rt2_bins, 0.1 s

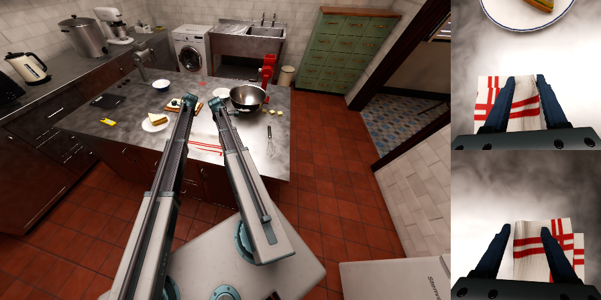R 541 -386 24, -38 -26 -89, -71 69 11, 50. L 795 -134 25, 26 39 -88, 69 -72 -11, 36. Camera 28 -39 692, 54 -31 -78, -49 -87 0

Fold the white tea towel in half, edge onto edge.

0 133 124 128 124 124 128 94 132 124 127 123 124 128 141
